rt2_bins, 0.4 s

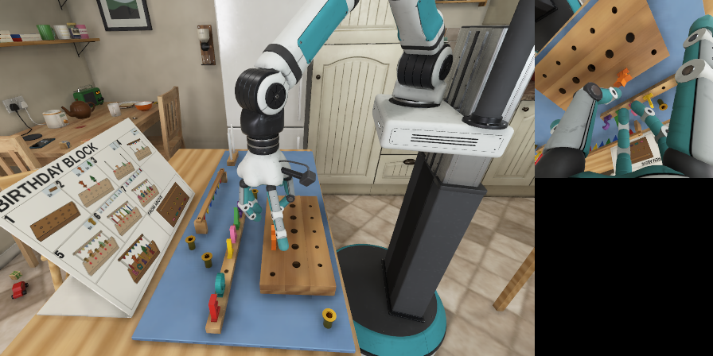R 412 491 132, 0 0 -100, 97 24 0, 24, tips 0 -20 146, 111 -36 131, 12 16 147, -12 16 146, -107 -35 135. Base. Camera 284 905 473, 24 -83 -51, -96 -27 -2

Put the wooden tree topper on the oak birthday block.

0 184 95 115 128 127 123 215 128 128 128 129 128 127 128 128 128 128 128 128 127 128 128 128 128 128
